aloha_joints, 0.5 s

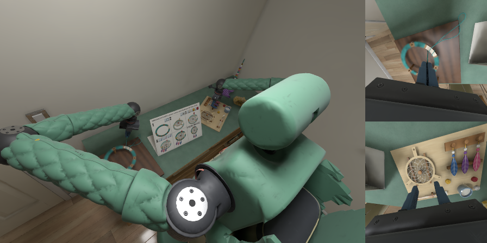R joints 74 80 -102 103 81 -64 2, 622 -612 168, 0 1 -100, 40 -92 -1, 41. L joints 89 38 -115 112 78 -82 49, 662 166 220, -4 26 -97, -48 -85 -21, 2. Torso joints 920. Base. Camera 62 370 1130, 42 -49 -76, -61 -78 16
[1.561, 0.667, -2.005, 1.960, 1.354, -1.427, 0.852, 0.02, 1.293, 1.397, -1.773, 1.798, 1.405, -1.115, 0.034, 0.37, 0.920, 0.000, 0.000, 0.000]

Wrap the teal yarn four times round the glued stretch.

[1.659, 0.472, -2.038, 1.902, 1.425, -1.653, 0.665, 0.04, 1.292, 1.396, -1.773, 1.799, 1.403, -1.113, 0.037, 0.37, 0.921, 0.000, 0.000, 0.000]
